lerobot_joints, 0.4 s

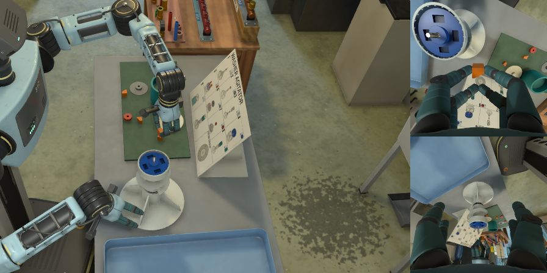R joints 89 80 -73 121 112 -83 -122, 409 -235 341, 11 41 -91, -97 26 0, 112, tips 19 -66 131, 19 66 131, -19 66 131, -19 -66 131. L joints 104 30 -97 91 103 -90 4, 491 101 299, -1 1 -100, -56 83 1, 15, tips 19 15 131, 19 -17 131, -19 -7 128, -19 7 128. Torso joints 748. Base. Camera 589 -855 1516, 2 62 -79, 99 12 12
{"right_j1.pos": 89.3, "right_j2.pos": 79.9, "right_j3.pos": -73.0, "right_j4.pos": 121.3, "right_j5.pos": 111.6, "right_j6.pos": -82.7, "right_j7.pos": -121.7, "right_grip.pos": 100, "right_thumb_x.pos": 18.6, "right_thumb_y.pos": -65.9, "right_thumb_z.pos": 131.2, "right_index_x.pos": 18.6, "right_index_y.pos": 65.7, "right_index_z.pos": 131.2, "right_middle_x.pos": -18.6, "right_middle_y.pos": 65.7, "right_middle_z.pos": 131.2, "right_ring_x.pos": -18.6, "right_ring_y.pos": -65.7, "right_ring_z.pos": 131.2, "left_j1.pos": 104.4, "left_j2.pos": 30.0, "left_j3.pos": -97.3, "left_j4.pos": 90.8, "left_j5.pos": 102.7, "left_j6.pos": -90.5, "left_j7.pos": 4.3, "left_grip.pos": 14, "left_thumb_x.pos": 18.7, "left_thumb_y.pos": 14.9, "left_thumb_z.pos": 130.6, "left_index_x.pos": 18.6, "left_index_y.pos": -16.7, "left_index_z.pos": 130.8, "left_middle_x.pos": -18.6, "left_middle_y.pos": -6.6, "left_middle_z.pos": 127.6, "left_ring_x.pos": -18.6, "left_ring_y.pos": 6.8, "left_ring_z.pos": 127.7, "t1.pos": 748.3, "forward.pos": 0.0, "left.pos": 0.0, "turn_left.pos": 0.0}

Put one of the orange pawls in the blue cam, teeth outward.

{"right_j1.pos": 89.4, "right_j2.pos": 79.9, "right_j3.pos": -72.9, "right_j4.pos": 121.3, "right_j5.pos": 111.6, "right_j6.pos": -82.7, "right_j7.pos": -121.6, "right_grip.pos": 100, "right_thumb_x.pos": 18.6, "right_thumb_y.pos": -65.8, "right_thumb_z.pos": 131.2, "right_index_x.pos": 18.6, "right_index_y.pos": 65.7, "right_index_z.pos": 131.2, "right_middle_x.pos": -18.6, "right_middle_y.pos": 65.7, "right_middle_z.pos": 131.2, "right_ring_x.pos": -18.6, "right_ring_y.pos": -65.7, "right_ring_z.pos": 131.2, "left_j1.pos": 100.6, "left_j2.pos": 14.3, "left_j3.pos": -97.0, "left_j4.pos": 76.0, "left_j5.pos": 101.0, "left_j6.pos": -88.4, "left_j7.pos": 4.8, "left_grip.pos": 1, "left_thumb_x.pos": 18.7, "left_thumb_y.pos": 7.8, "left_thumb_z.pos": 128.1, "left_index_x.pos": 18.6, "left_index_y.pos": -3.8, "left_index_z.pos": 126.3, "left_middle_x.pos": -18.6, "left_middle_y.pos": -4.4, "left_middle_z.pos": 126.7, "left_ring_x.pos": -18.6, "left_ring_y.pos": 4.6, "left_ring_z.pos": 126.8, "t1.pos": 748.2, "forward.pos": 0.0, "left.pos": -0.1, "turn_left.pos": 0.0}
